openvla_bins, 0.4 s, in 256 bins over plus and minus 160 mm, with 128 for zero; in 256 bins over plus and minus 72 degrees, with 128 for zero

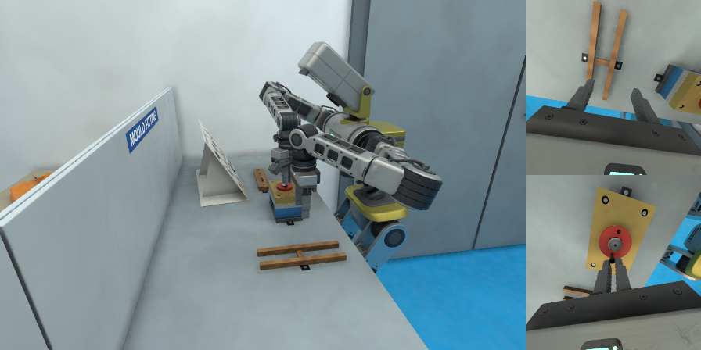R 87 17 1077, 3 92 38, 81 -24 54, 9. L 112 93 876, 3 92 38, -13 -38 92, 67. Base. Camera 568, -3 -92 -38

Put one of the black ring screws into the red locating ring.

127 135 131 129 128 127 0 128 128 128 128 128 128 154 128 128 128
